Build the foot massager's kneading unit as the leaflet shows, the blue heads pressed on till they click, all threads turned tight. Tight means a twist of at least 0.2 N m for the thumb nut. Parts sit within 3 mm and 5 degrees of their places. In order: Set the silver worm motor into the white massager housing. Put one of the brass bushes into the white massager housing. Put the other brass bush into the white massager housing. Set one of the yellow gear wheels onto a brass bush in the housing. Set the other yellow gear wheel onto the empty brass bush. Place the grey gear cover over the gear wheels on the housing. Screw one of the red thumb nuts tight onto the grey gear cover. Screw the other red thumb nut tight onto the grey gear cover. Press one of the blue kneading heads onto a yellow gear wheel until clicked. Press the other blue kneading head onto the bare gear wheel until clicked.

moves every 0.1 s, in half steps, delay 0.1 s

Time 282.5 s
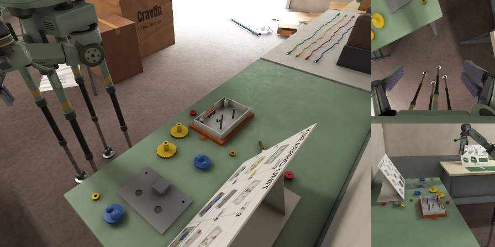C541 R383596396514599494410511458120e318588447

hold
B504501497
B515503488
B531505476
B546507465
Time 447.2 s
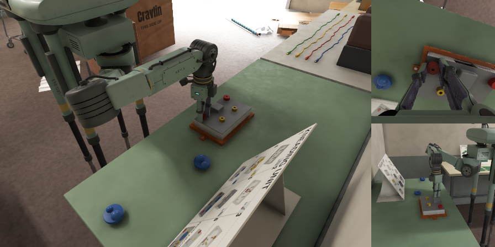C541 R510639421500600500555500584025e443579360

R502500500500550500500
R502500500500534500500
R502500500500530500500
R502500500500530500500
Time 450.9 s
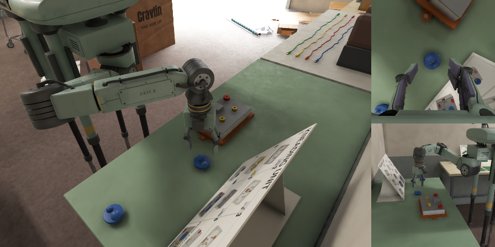C541 R507636376504600497598495479070e416581361

R499516496503502506500
hold
hold
hold
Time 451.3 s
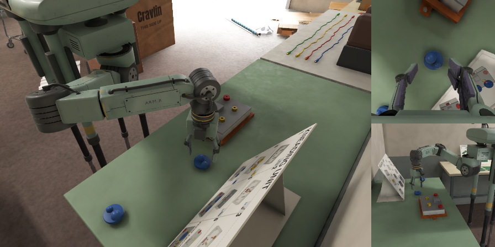C541 R507640375499600500597501477070e418582360

hold
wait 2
R500514502
R502530502
R502544502
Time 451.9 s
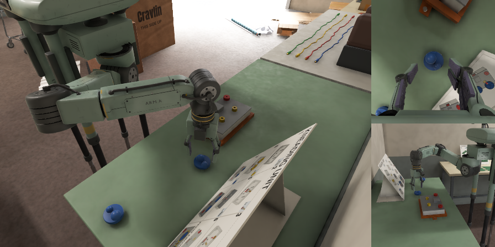C541 R507642375499600500597500477070e418583360

R500548502
R500540502
R500526500e497508496
R500510500e498500500
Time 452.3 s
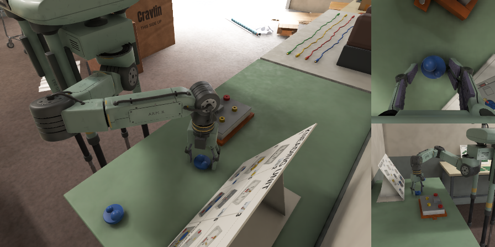C541 R508650375499600500597501477070e419587359

Re496498501
hold
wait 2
R500500500500500500476
hold
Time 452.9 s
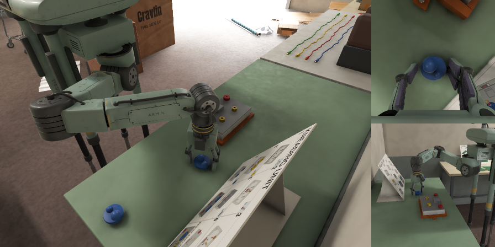C541 R507651375500600500597500477070e419587359

hold
hold
hold
hold
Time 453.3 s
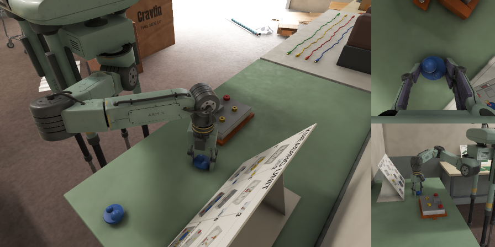C541 R507651375500600500597500477054e419587359

hold
R500502500500500500491
R500498500
R502484500500498500500
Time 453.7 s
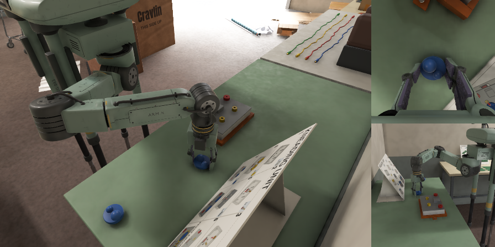C541 R507651375500600500597500477053e419587359

R505468503500494498500
R511454518493482493500
R522448535487466486500
R531456549481452483500e509478505
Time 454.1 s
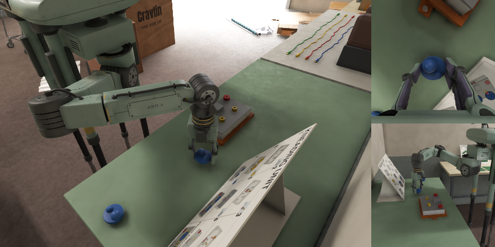C541 R508645376502600498598498482053e419585359

R536466557478444481500e514484502
R541474562478440481500e522488500
R542478564481438485500
R542480566482436491500
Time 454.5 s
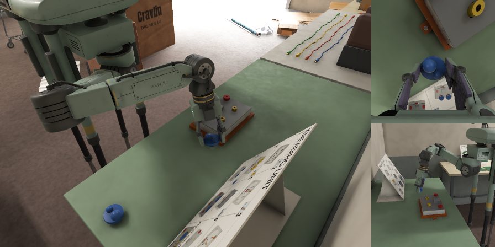C541 R517637389519597486595485527053e422582360

R542482568485436496500
R542484568486436500500e561492500
R542484568486436502500e568490504
R540484568489436506500e572492506
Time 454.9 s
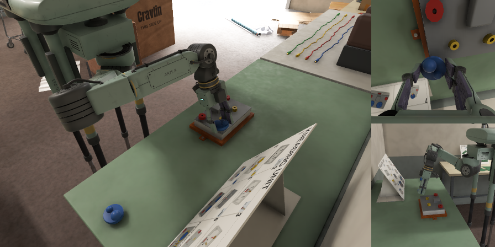C541 R526633403528595486572489568053e433581359

R541486570492436510500e579494509
R541488570492434514500e586496514
R541490570493434516500e591498519
R540494566495436519500e594500524
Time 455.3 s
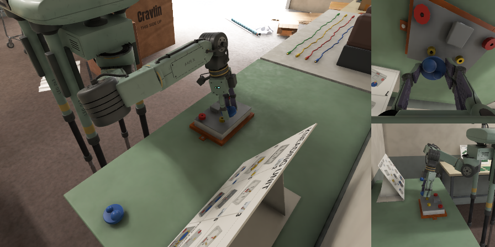C541 R534631418525596493534498594053e449579361

R538498565496440523500
R532506555499446527500
R524516545501456526500
R515522528504474522500
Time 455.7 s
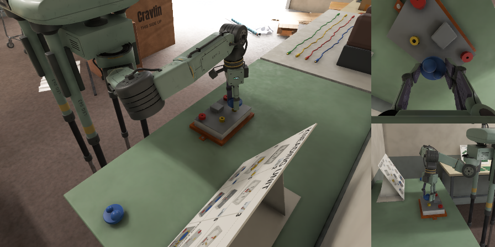C541 R541631430510600498493502600053e469580367

R506520513502488514500
R501512504501496508500
hold
hold
